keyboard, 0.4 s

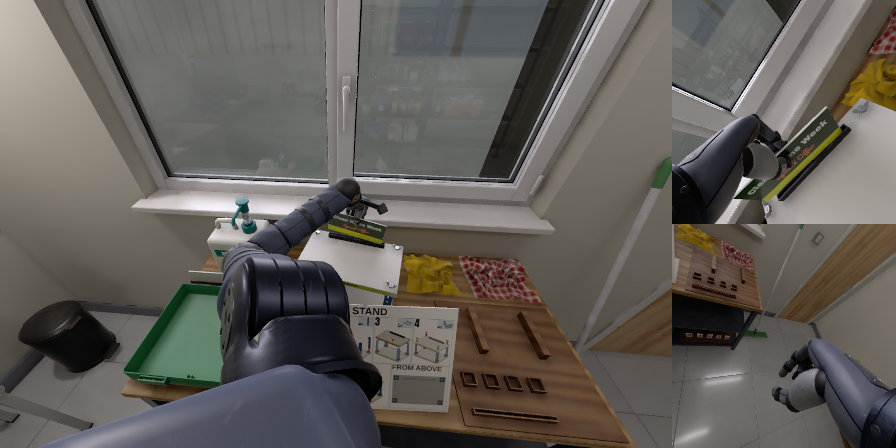R 479 447 -362, 0 100 0, 67 0 74, 7, tips 15 31 125, 16 62 125, 6 44 75, -9 41 66, -21 39 59. L 75 543 678, -9 99 10, -49 4 -87, 0, tips 16 -41 125, 20 -54 127, 4 -53 124, -12 -49 122, -27 -50 109. Base. Head 72 39. Camera 830, 0 63 78, 100 0 0

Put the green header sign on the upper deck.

L> d2 f5 s2 l1
